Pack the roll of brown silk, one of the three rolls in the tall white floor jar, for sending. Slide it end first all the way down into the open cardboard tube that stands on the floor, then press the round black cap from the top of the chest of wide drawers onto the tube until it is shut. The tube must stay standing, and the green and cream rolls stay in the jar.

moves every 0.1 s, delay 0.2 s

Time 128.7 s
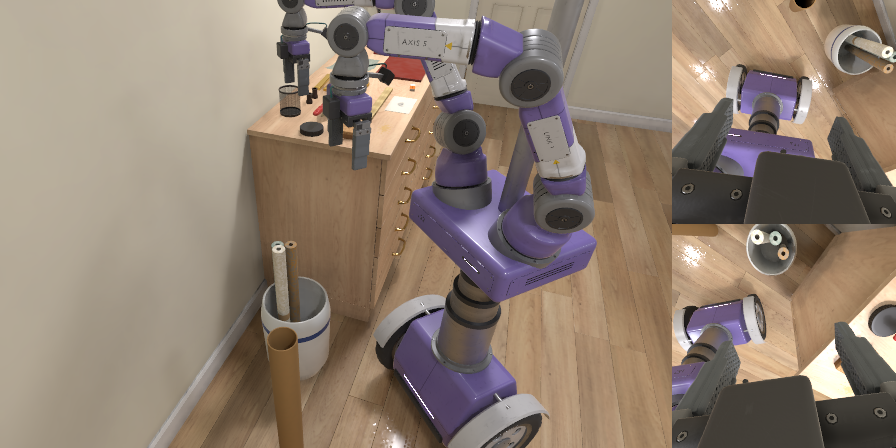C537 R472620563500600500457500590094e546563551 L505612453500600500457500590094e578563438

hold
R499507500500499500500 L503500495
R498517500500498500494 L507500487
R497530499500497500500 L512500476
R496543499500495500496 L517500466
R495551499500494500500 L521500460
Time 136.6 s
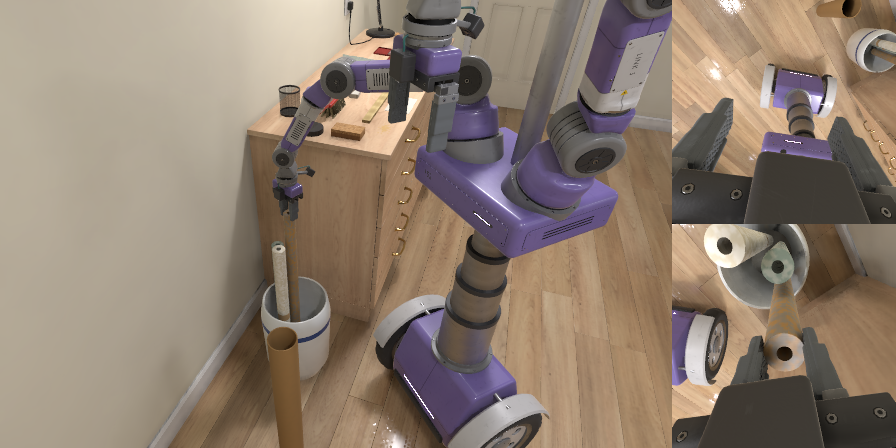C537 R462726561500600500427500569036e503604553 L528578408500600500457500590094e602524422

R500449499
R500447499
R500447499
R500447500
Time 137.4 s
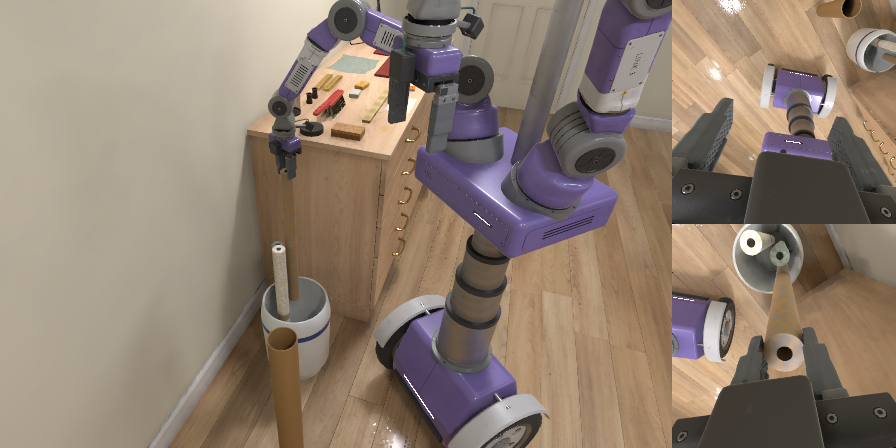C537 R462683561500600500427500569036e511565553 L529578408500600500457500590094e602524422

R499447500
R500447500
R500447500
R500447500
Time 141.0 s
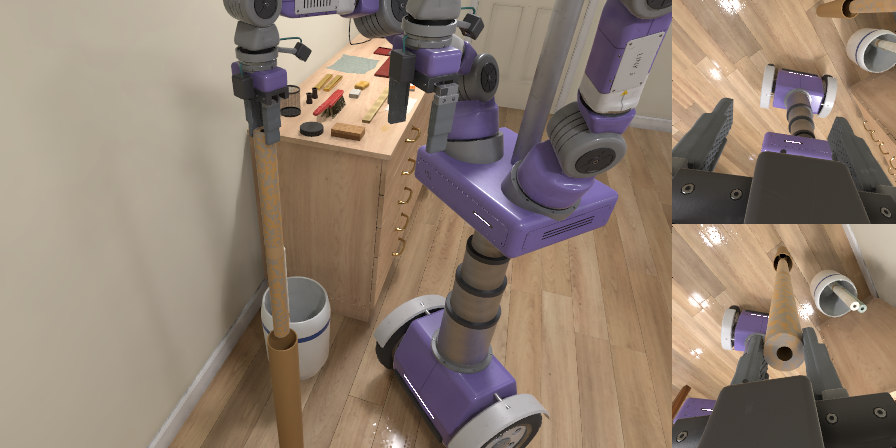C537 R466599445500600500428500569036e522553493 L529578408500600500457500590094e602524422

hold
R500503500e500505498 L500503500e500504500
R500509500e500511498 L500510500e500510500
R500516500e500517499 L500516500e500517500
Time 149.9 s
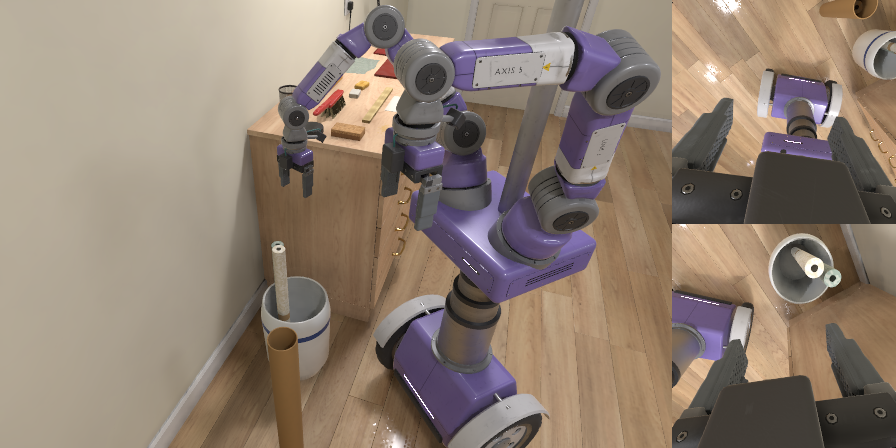C537 R472679534500600500424500565082e530572547 L528613408500600500457500590094e602559422

R503477549
R503478549501499500505
R503480550
R503482551500499500503
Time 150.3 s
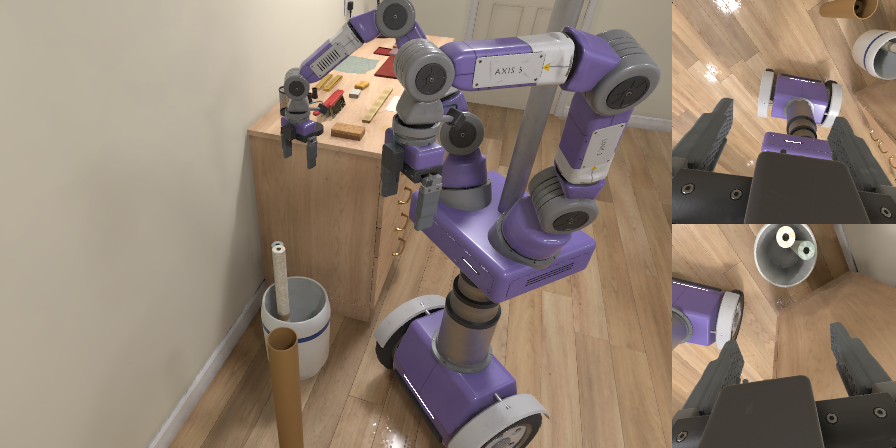C537 R473668556500600500423500564091e537569554 L529612408500600500457500590094e602559422

R503485552
R503487553
R504490553500499499500
R504492553
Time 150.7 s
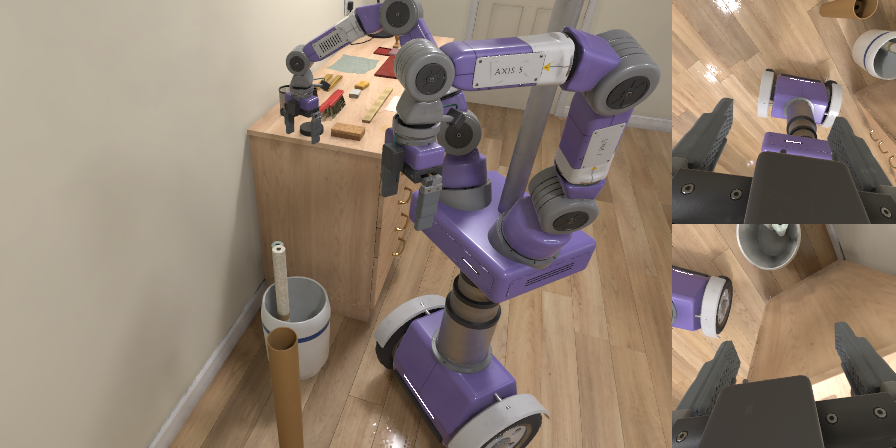C537 R475661579500600500422500563094e539571559 L529612408500600500457500590094e602559422

R503495554501499500500
R503497555
R504500554500499500500
R503502554
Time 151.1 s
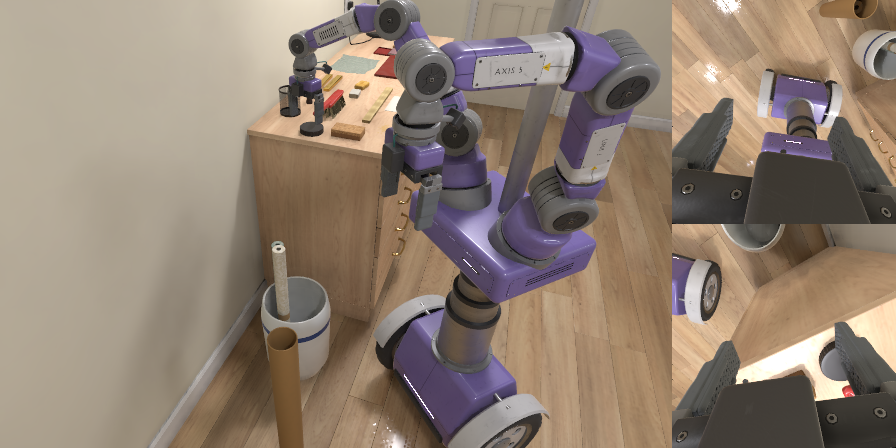C537 R476657603500600500421500561094e536577566 L529612408500600500457500590094e602559422

R503503552500499500500
R503504548
R502503538501499501500
R501502526
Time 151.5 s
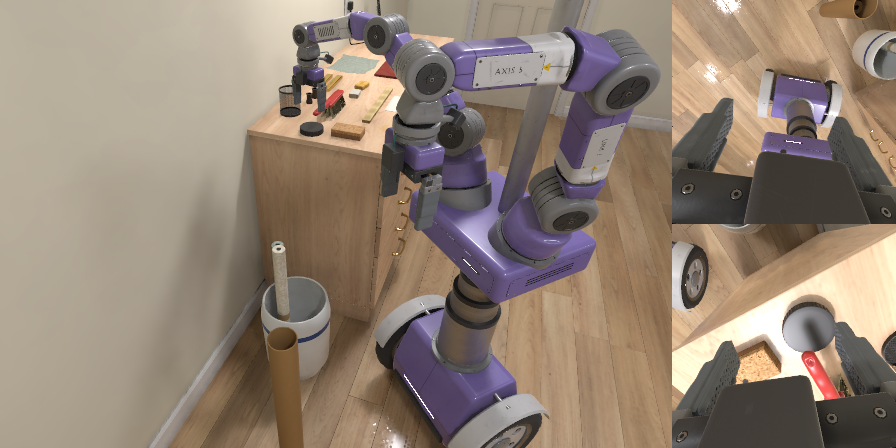C537 R478658626501600499420501560094e531592577 L528612408500600500457500590094e602559422

R501500513
hold
hold
hold
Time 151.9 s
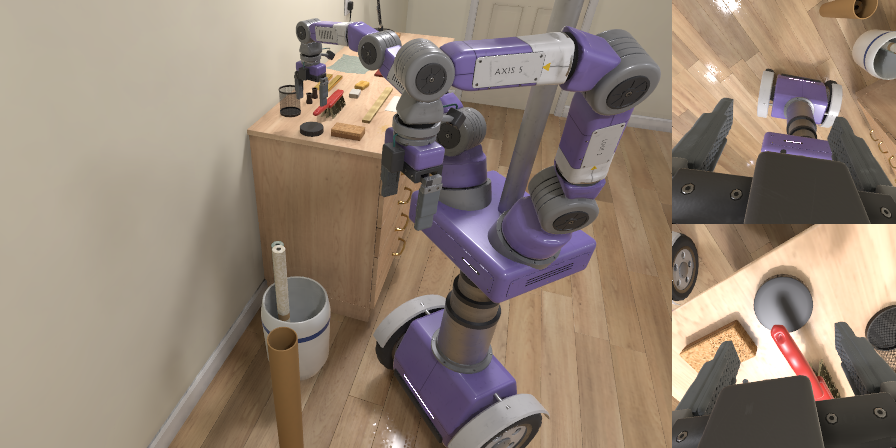C537 R478659635500600500420500559094e530598581 L528612408500600500457500590094e602559422

R500509499
R500520499
R500531499
R500538499
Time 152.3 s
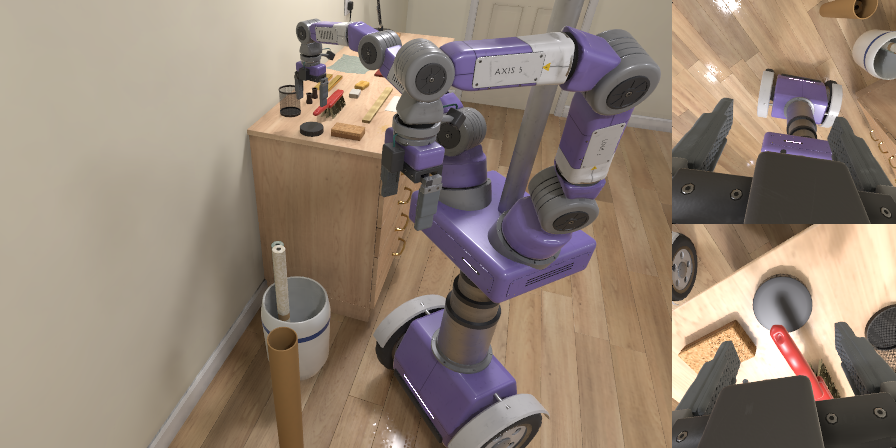C537 R478662635500600500420500559094e530598581 L529612408500600500457500590094e602559422

R500537499
R501531499
R500523500
R500518500
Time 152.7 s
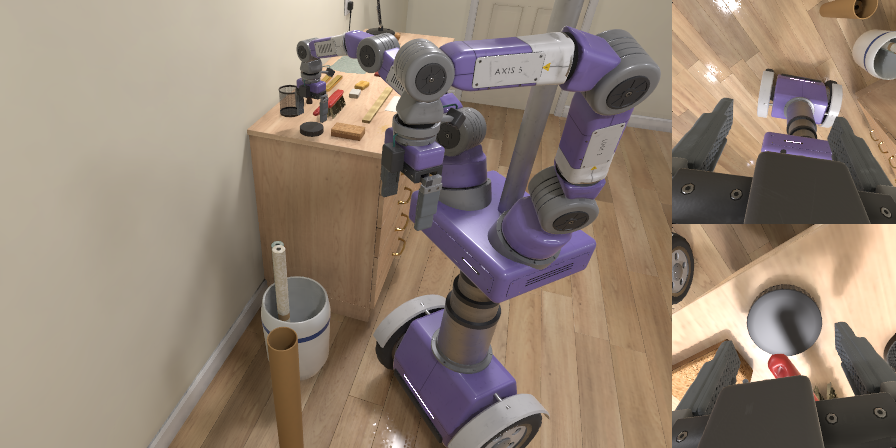C537 R478677635500600500420500559094e528602582 L528613408500600500457500590094e602559422

R500516500
R500513500
R500507500
hold
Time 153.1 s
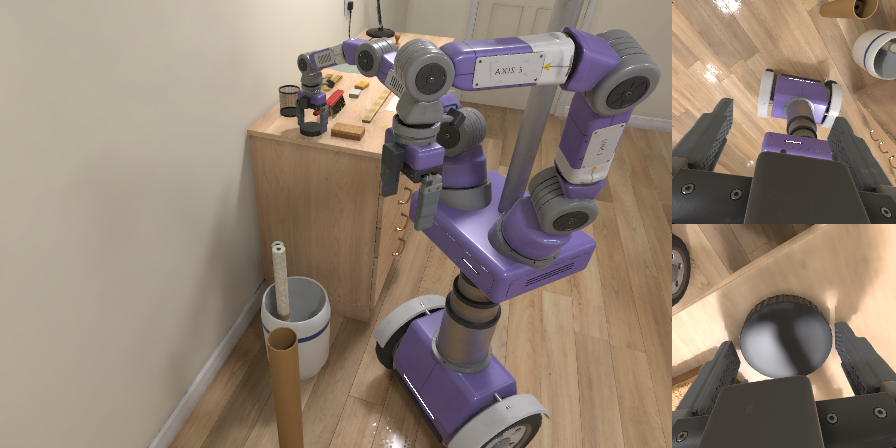C537 R478685635500600500420500559094e528605583 L528612408500600500457500590094e602559422

hold
R500500500500500500460
R499500500500500500460
R499500500500500500460
hold
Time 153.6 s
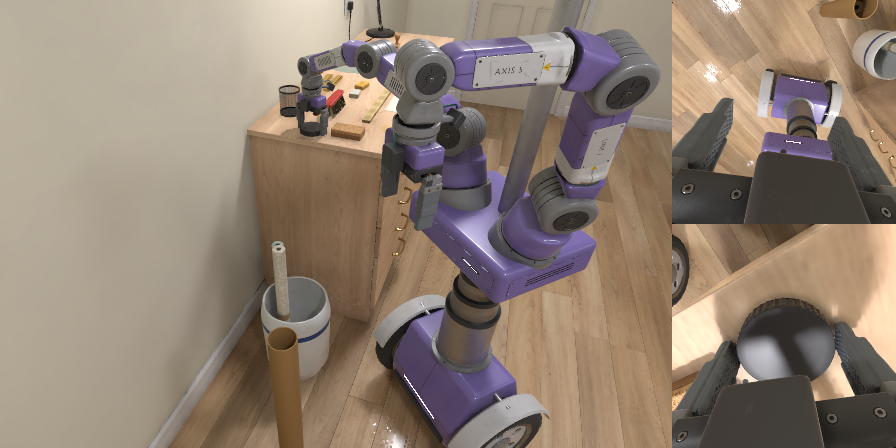C537 R478686635500600500420500559094e527605583 L528612408500600500457500590094e602559422

R500500500500500500460
R501500500500500500490
R501500500500500500490
R500500500500500500490
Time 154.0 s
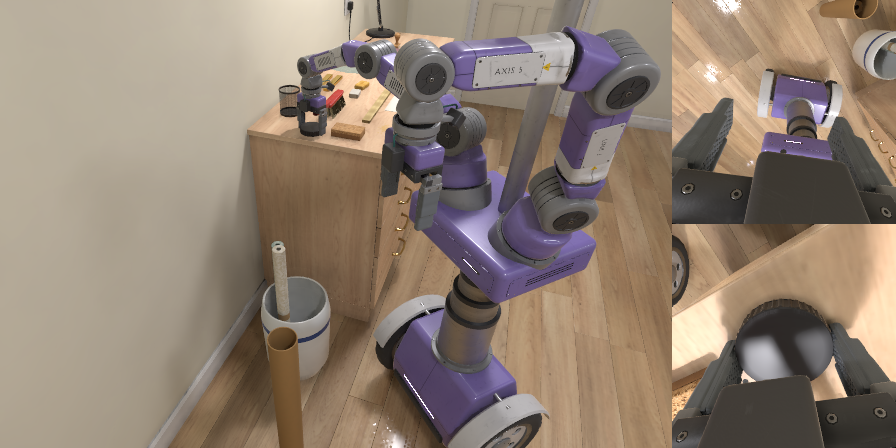C537 R478686635500600500420500559084e527605583 L528612408500600500457500590094e602559422

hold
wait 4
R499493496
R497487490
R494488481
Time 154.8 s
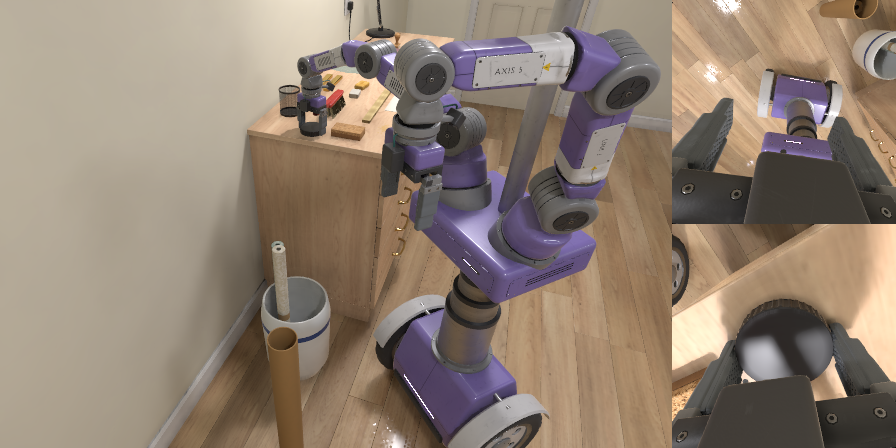C537 R478685634500600500420500559084e528604582 L528612408500600500457500590094e602559422

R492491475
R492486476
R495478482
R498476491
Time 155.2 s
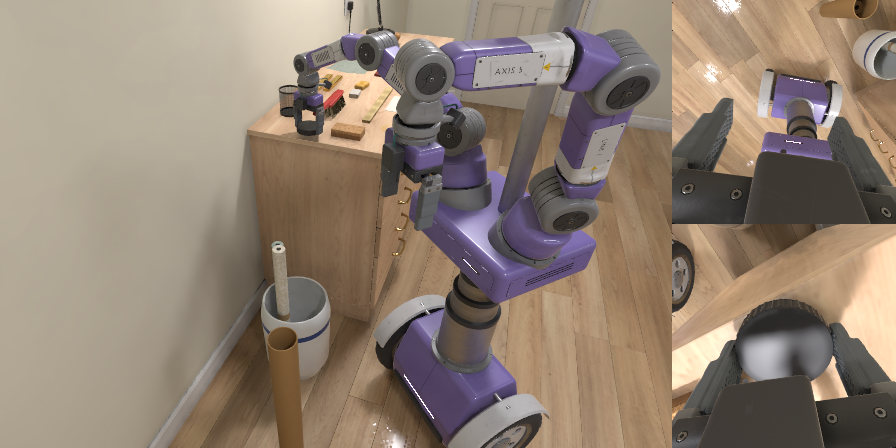C537 R475680625500600500420500559085e528596577 L528613408500600500457500590094e602559422

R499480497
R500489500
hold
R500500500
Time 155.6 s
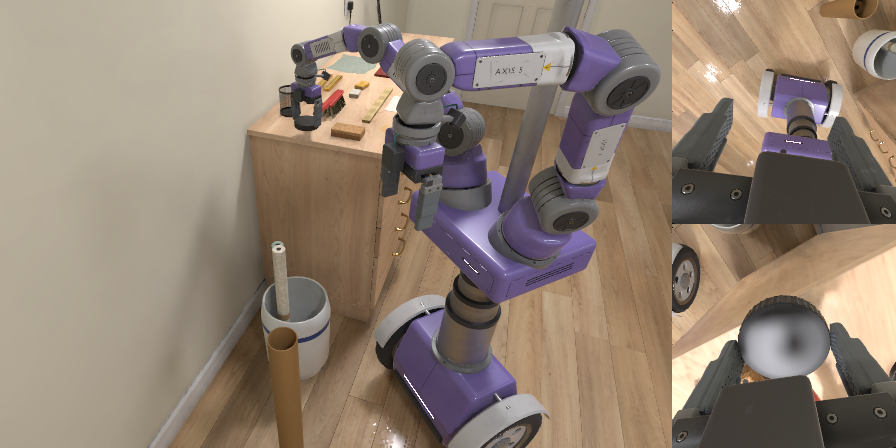C537 R474671622500600500420500559085e529592575 L528613408500600500457500590094e602559422

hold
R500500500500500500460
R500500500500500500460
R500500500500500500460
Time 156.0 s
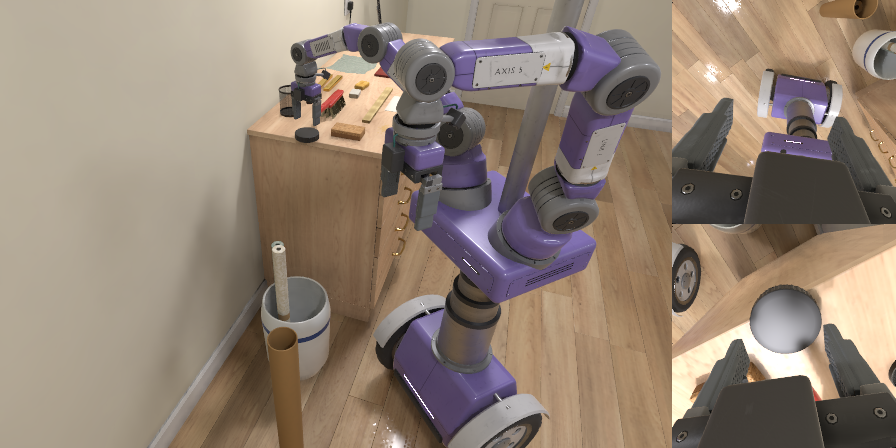C537 R474671622500600500420500559074e529592575 L528612408500600500457500590094e602559422

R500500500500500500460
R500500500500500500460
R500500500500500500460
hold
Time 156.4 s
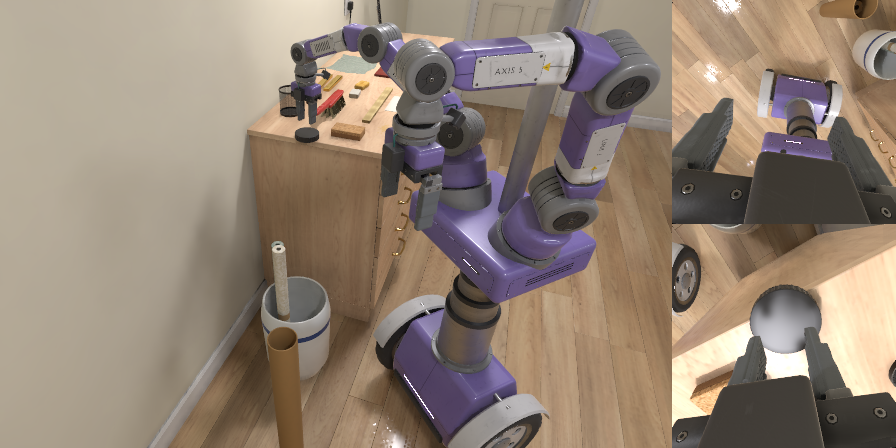C537 R474671622500600500420500559034e529592575 L528612408500600500457500590094e602559422

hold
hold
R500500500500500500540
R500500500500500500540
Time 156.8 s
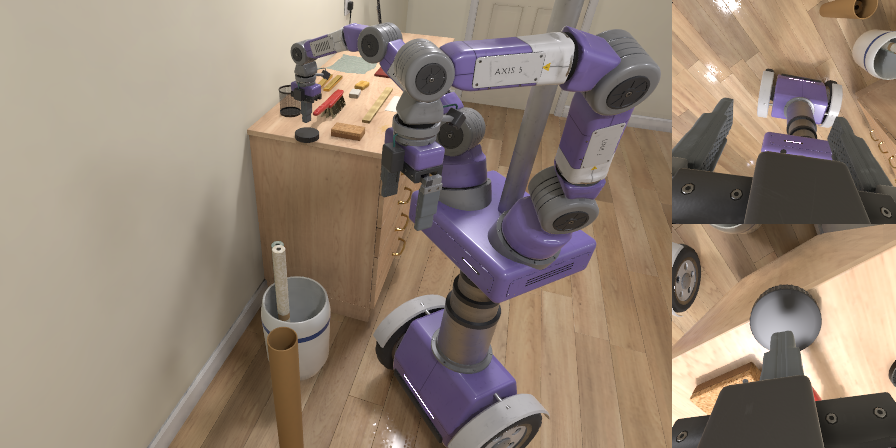C537 R475671622500600500420500559000e529592575 L528612408500600500457500590094e602559422

R500500500500500500540
R500500500500500500540
R500500500500500500540
R500500500500500500540
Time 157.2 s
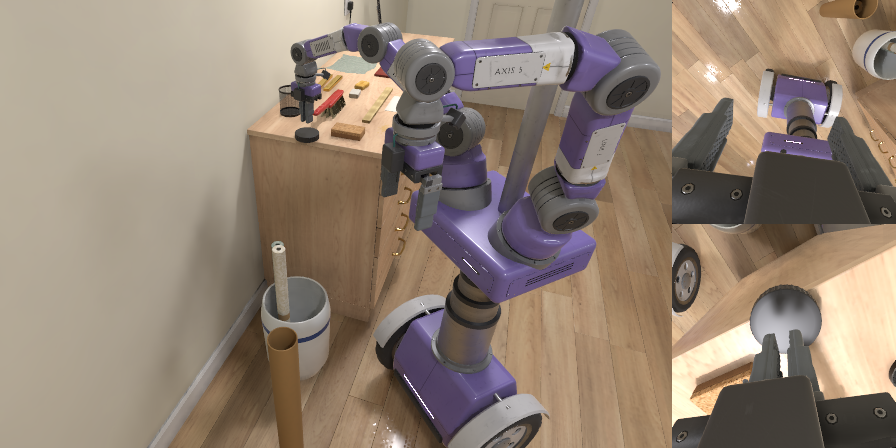C537 R475671622500600500420500559026e529592575 L528612408500600500457500590094e602559422

R500500500500500500540
R500500500500500500539
hold
hold
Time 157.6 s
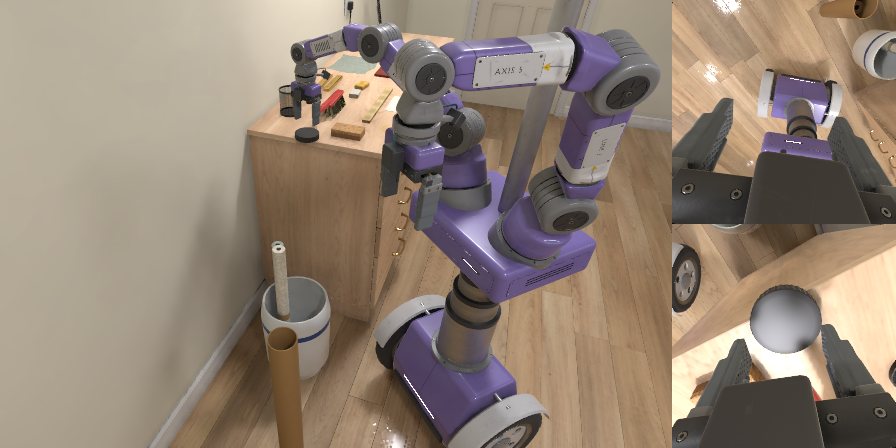C537 R475671622500600500420500559084e529592575 L528612408500600500457500590094e602559422

R500502500
R499508501
R499515501
R500520501
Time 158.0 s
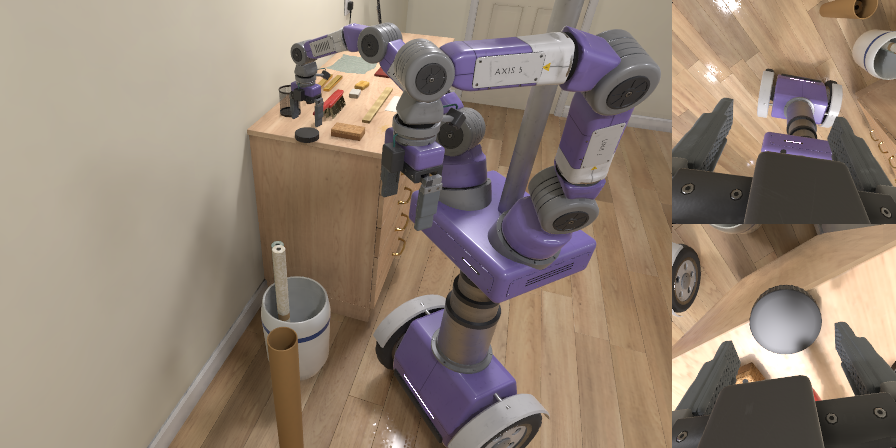C537 R474673622500600500420500559094e528592575 L529612408500600500457500590094e602559422

R500522501
R500519501
R500516501
R500513500
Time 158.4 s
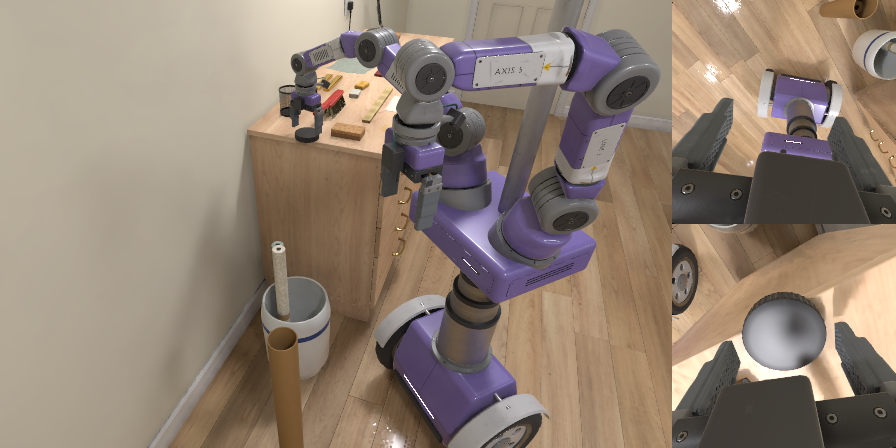C537 R474682623500600500420500559094e527596577 L528612408500600500457500590094e602559422

R500512500
R500507500
hold
hold
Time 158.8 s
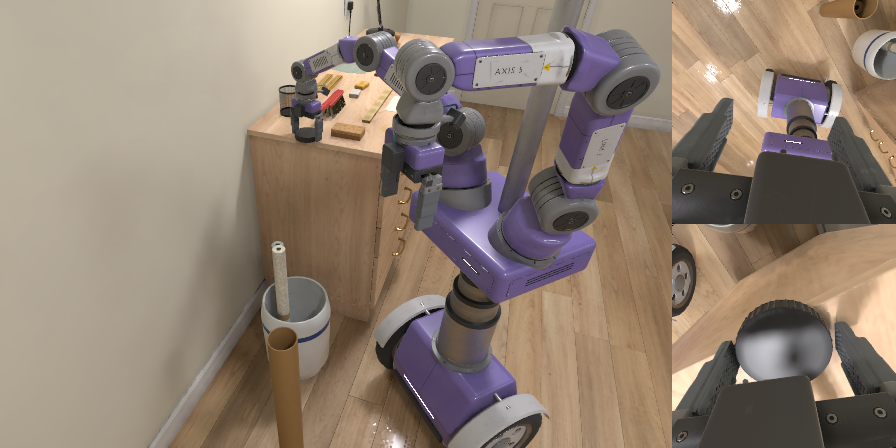C537 R474686623500600500420500559094e526598577 L528612408500600500457500590094e602559422

R500499500500500500460
R500500500500500500460
R500500500500500500460
R500500500500500500460
R500500500500500500490
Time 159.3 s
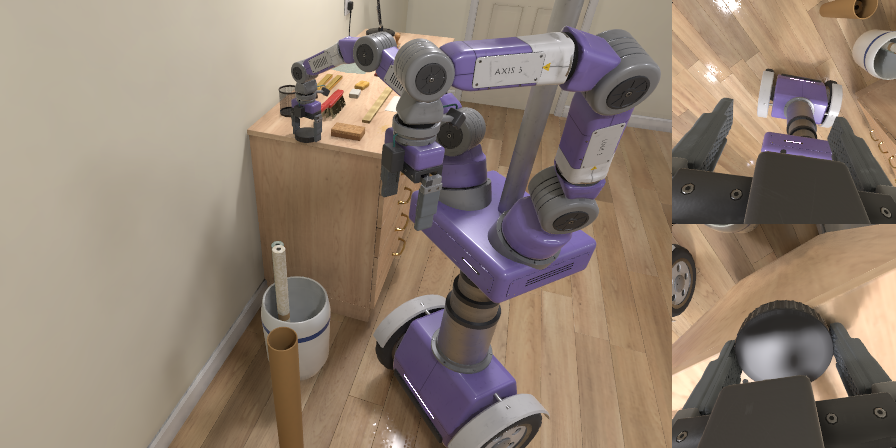C537 R474686623500600500420500559084e526598577 L528612408500600500457500590094e602559422

R500500500500500500490
R500500500500500500490
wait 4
R500492500
R500483499
R500474499
R500471499
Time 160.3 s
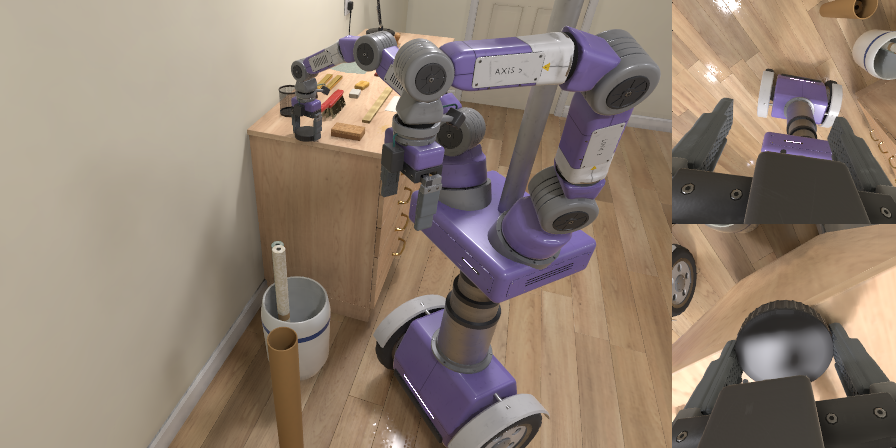C537 R474683623500600500420500559083e527597577 L528612408500600500457500590094e602559422

R500474499
R500482499
R500491500
hold
